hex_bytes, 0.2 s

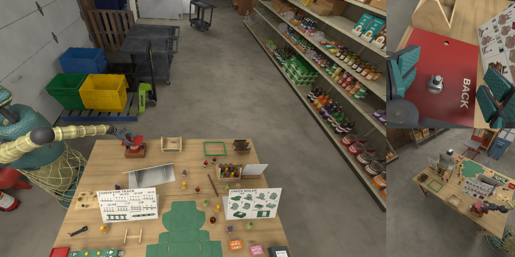R -495 1290 957, 74 68 2, 3 -1 -100, 92. Base. Camera 1518, 4 75 66, 100 -6 0

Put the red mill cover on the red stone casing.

7488038A3800800800486800800800
